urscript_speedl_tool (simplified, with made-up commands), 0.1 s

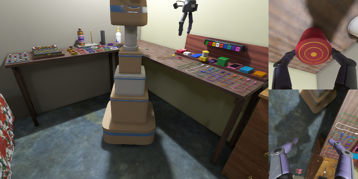R 280 109 856, 0 100 0, 65 0 76, 89, tips 0 -53 146, 0 53 146. L -17 318 1929, 7 98 19, -92 -1 39, 91, tips 0 56 146, 0 -52 146. Base. Camera 1142, 1 49 87, 100 -3 0

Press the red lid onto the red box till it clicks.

right: speedl(in_tool([0.000, 0.000, 0.000, 0.00, 0.00, 0.00]), a=5)
right: rq_move(74)
right: set_thumb([0.000, 0.000, 0.000])
right: set_index([0.000, 0.000, 0.000])
left: speedl(in_tool([0.000, 0.000, 0.000, 0.00, 0.00, 0.00]), a=5)
left: rq_move(101)
left: set_thumb([0.000, 0.000, 0.000])
left: set_index([0.000, 0.000, 0.000])
set_base([0.000, 0.000, 0.00])
